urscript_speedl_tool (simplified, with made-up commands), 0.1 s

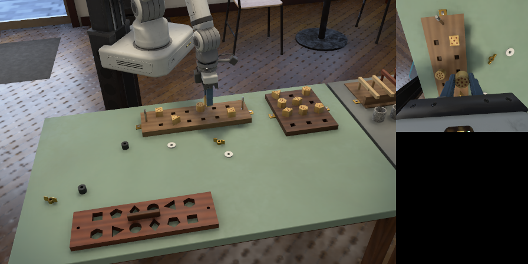R 6 746 1132, 0 100 0, 17 0 -99, 31. Base. Camera 1642, -3 62 79, 100 4 0

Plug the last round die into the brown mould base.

speedl(in_tool([-0.185, -0.038, 0.063, 0.00, 0.00, 0.00]), a=5)
rq_move(206)
set_base([0.000, 0.000, 0.00])
